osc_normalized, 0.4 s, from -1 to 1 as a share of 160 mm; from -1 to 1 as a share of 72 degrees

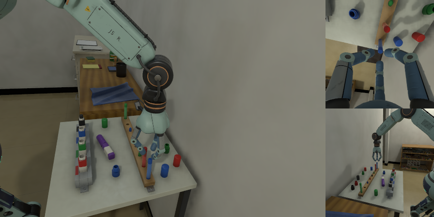R 538 -190 135, 0 0 -100, 97 -26 0, 25, tips 0 -21 147, 18 10 146, -18 10 146. Base. Camera 375 -611 519, 36 81 -46, 93 -35 11

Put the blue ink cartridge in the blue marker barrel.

[0.005, -0.015, -0.026, -0.001, 0.003, 0.000, 0.64, 0.000, 0.000, 0.000, 0.000, 0.000, 0.000, 0.000, 0.000, 0.000, 0.000, 0.000, 0.000]
